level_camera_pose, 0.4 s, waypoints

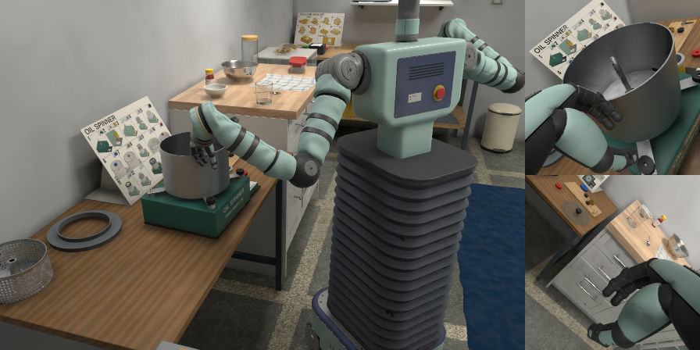R 627 425 1791, 0 100 0, -95 0 32, 33, tips 12 16 105, 21 62 105, 5 62 105. L -159 519 1155, 23 95 18, 70 -4 -71, 34, tips 13 -16 105, 20 -62 105, 6 -62 105. Base. Camera 1501, 0 43 90, 100 1 0
R657606698500600500405500532033t500500500i500500500m500500500 L460630539523595518570496429034t500500500i500500500m500500500 B500500500

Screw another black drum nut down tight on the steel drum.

L462617552522595521575497433036t500501500i500499500m500499500
